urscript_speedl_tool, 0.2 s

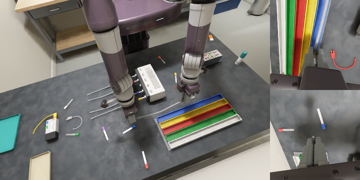R -68 589 227, 6 97 -23, -33 24 91, 6. L 190 597 321, 5 98 -21, -33 22 92, 10. Base. Camera 715, -8 84 54, 100 9 0

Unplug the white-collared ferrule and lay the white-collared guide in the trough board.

speedl(in_tool([-0.173, -0.163, 0.055, 0.16, -0.04, 0.02]), a=5) # right
rq_move(255) # right
speedl(in_tool([-0.175, -0.155, 0.044, 0.18, -0.06, -0.02]), a=5) # left
rq_move(255) # left
set_base([0.000, 0.000, 0.00])
